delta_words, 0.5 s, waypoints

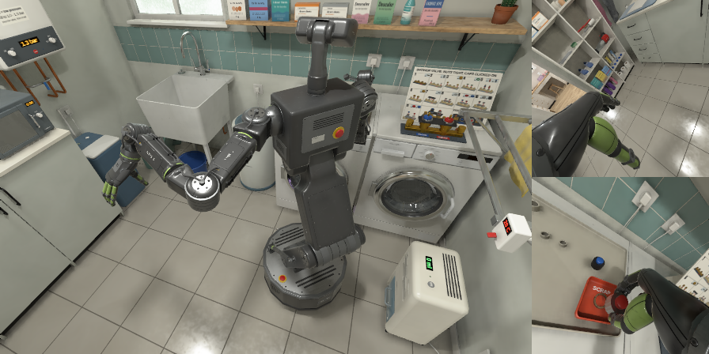R 522 739 1390, -1 100 0, 58 1 81, 33, tips 16 21 124, 24 69 125, 7 69 125, -10 42 57, -22 41 51. L -512 617 613, 1 100 1, 80 -1 60, 96, tips 15 12 123, 21 -106 124, 4 -106 125, -13 -107 122, -28 -104 102. Base. Camera 1700, -4 68 73, 100 5 0

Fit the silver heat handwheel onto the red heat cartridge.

R right 110 up 30 near 52 cw 2 close 15t503533489i497482495m499483493r500502499l500500499 L right 0 B500500500
